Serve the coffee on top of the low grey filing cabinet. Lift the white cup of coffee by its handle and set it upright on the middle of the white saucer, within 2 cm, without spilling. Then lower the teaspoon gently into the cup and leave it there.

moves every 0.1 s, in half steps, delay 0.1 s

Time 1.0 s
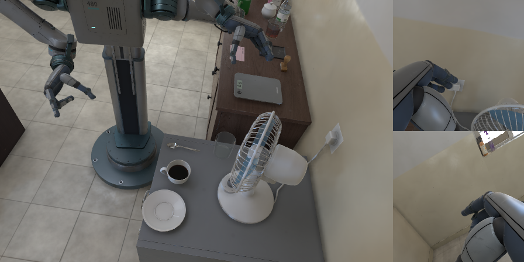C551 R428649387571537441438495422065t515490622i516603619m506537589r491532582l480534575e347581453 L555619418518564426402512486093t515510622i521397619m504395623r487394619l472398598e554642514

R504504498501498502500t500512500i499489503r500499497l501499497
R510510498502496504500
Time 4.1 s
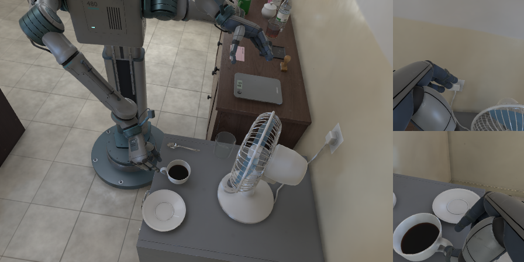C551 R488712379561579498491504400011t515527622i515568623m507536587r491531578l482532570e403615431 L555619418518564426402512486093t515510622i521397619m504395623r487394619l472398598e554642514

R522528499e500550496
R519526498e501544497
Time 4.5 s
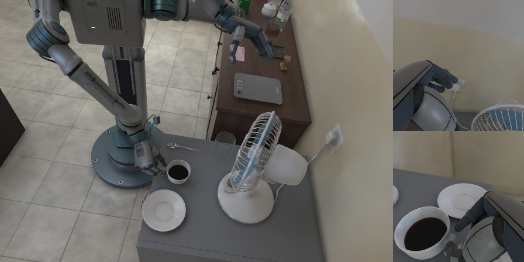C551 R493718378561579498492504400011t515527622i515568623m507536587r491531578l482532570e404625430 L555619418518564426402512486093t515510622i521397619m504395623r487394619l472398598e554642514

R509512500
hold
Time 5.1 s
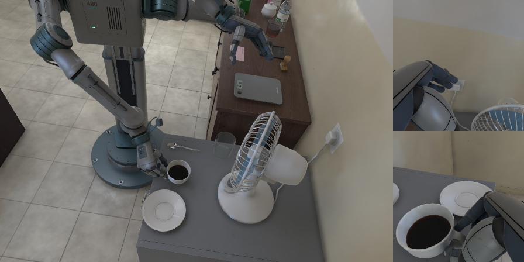C551 R494720378561579498492504400011t515527622i515568623m507536587r491531578l482532570e405629431 L555619418518564426402512486093t515510622i521397619m504395623r487394619l472398598e554642514

hold
Rt500504500i500501500
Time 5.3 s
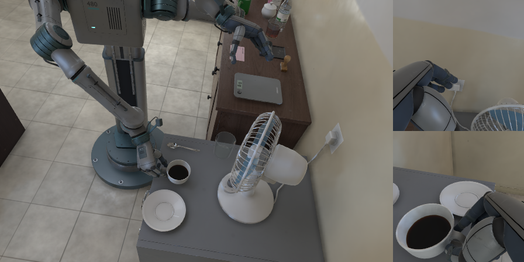C551 R494720378561579498492504400004t515531622i516564622m507536587r491531578l482532570e405629431 L555619418518564426402512486093t515510622i521397619m504395623r487394619l472398598e554642514

hold
Rt500499500i499506501
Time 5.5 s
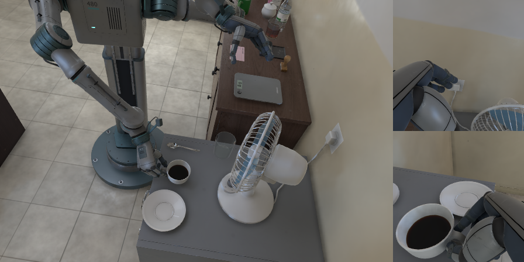C551 R494720378561579498492504400001t515533622i516563622m507536587r491531578l482532570e405629431 L555619418518564426402512486093t515510622i521397619m504395623r487394619l472398598e554642514

Rt501509497i501493499m500500498r500499498l501500499
Rt500504500i499500500m500501500r500500499l501501500
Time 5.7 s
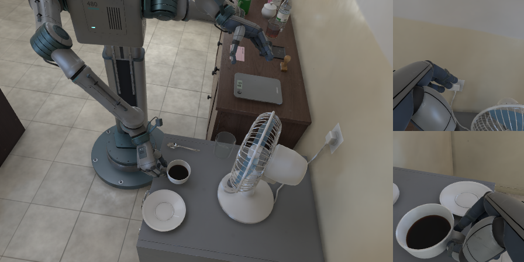C551 R494720378561579498492504400001t515534622i516565622m507536587r491531578l482532570e405629431 L555619418518564426402512486093t515510622i521397619m504395623r487394619l472398598e554642514

Rt499500501i500497500r499500500
Rt500495501m500500501r500500501
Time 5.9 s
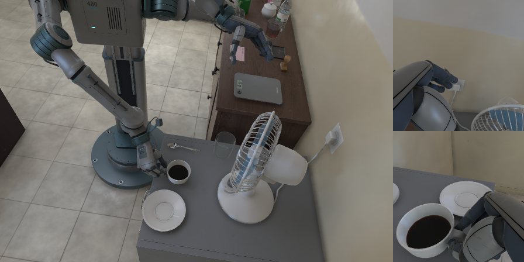C551 R494720378561579498492504400000t516538621i516562622m507536586r491531577l482532570e405629431 L555619418518564426402512486093t515510622i521397619m504395623r487394619l472398598e554642514

Rl500500501
Rt500497500i501496499
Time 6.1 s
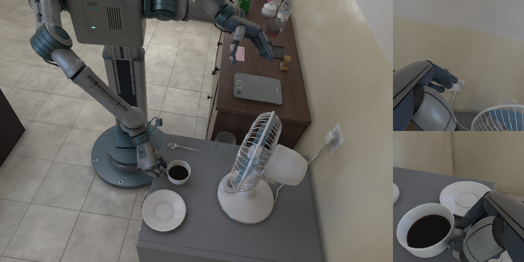C551 R494720378561579498492504400000t515536622i516563622m507537587r491531578l482533570e405629431 L555619418518564426402512486093t515510622i521397619m504395623r487394619l472398598e554642514

Ri501495499r500500499
Ri501497499
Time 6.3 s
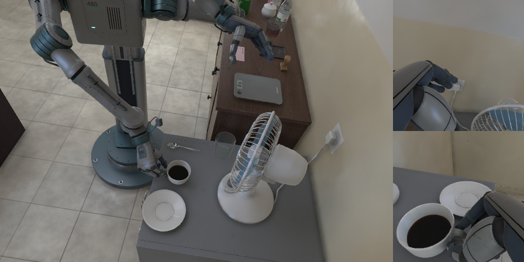C551 R494720378561579498492504400000t515534622i516562622m507536587r491531579l482532570e405629431 L555619418518564426402512486093t515510622i521397619m504395623r487394619l472398598e554642514

Rt501509498m500500499l501500500
Rt503526489i503482494m500499496r500499496l501499497
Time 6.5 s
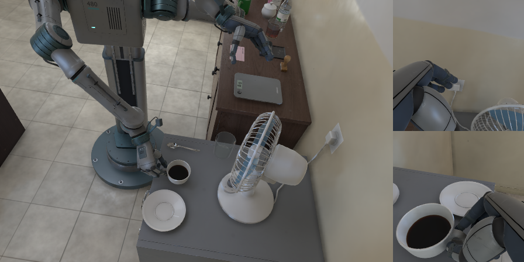C551 R494720378561579498492504400000t515533622i516559622m507536587r491531578l482532571e405629431 L555619418518564426402512486093t515510622i521397619m504395623r487394619l472398598e554642514

Rt506538477i506467484m500498496l502499496
Ri506468483m500498496r500499496
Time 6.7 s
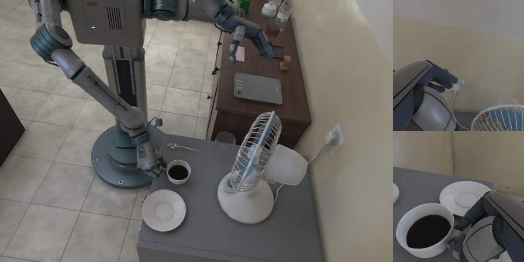C551 R494720378561579498492504400000t516541620i517557621m507536586r491531578l482532570e405629431 L555619418518564426402512486093t515510622i521397619m504395623r487394619l472398598e554642514

Rt504526486i505475488m500498496r500499496l502500496
Rt502518493i503484493m500498496r500499496l501499496
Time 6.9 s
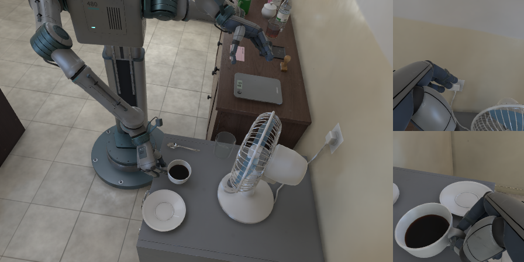C551 R494720378561579498492504400000t516546617i518552620m506536584r491530575l483531567e405629431 L555619418518564426402512486093t515510622i521397619m504395623r487394619l472398598e554642514

Rt501514495i502487495m500498496r500499496
Rt502518493i503486494m500498496r500499496l501499496
